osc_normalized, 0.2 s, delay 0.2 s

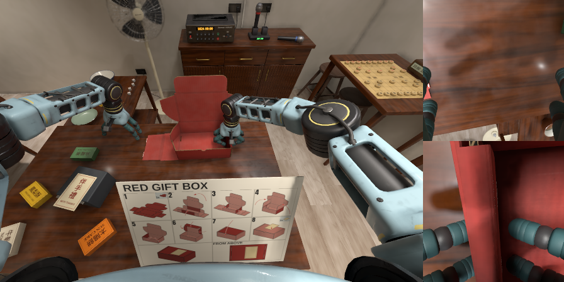R 569 -75 7, 0 0 -100, 1 100 0, 22, tips 19 -19 109, 19 19 109, -19 19 109, -19 -19 109. L 577 381 75, 0 21 -98, 2 98 21, 112, tips 18 66 131, 19 -66 131, -19 -66 131, -19 66 131. Base. Head 0 53. Camera 129 1 606, 60 0 -80, 0 -100 0

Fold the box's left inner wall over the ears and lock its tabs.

[0.027, 0.006, -0.009, -0.001, 0.001, 0.084, 0.78, 0.000, 0.013, 0.003, 0.000, -0.016, 0.000, 0.000, -0.015, 0.000, 0.000, 0.016, 0.000, 0.000, 0.000, 0.000, 0.000, 0.000, 0.000, -1.00, 0.000, 0.000, 0.000, 0.000, 0.000, 0.000, 0.000, 0.000, 0.000, 0.000, 0.000, 0.000, 0.000, 0.000, 0.000, 0.000, 0.000]
